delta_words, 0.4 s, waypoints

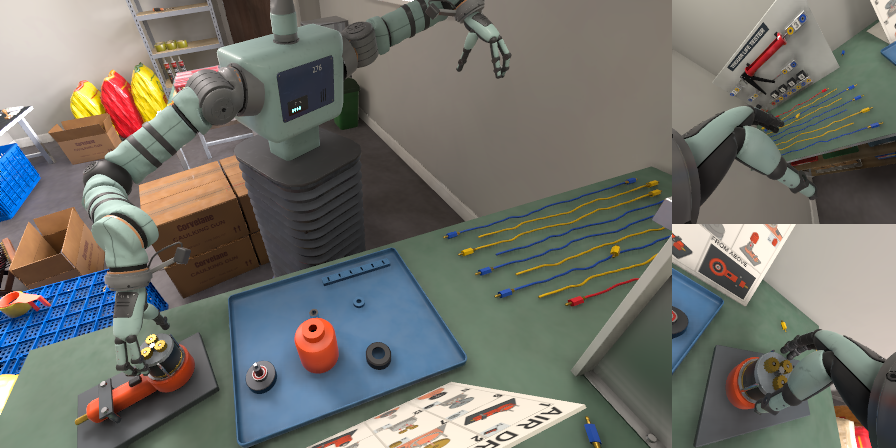R -366 492 300, 1 100 0, -8 0 -100, 71, tips 12 -2 105, 20 81 106, 5 81 106. L 309 247 813, 0 100 0, -68 0 74, 81, tips 13 10 103, 18 -89 104, 3 -90 105. Base. Camera 609, -6 64 77, 100 10 0

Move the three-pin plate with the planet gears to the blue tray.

R right 0 tipaway 0 close 8t500504500i500496500m500495500 L right 1 tipaway 0 B500500500
